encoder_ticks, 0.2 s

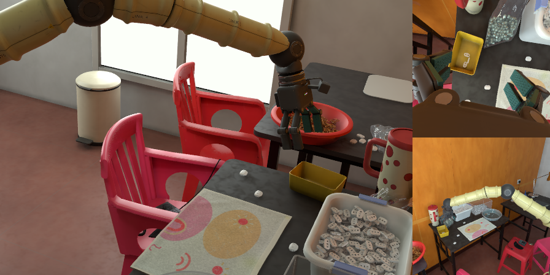R joints 123 11 8 54 -34 -59 -116, 1029 -390 161, 21 -29 -93, -82 -57 0, 112. Torso joints 447. Camera 319 -1402 764, 36 82 -45, 93 -37 7
3451,2171,2141,2660,1665,1373,727,112,447

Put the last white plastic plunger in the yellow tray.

done
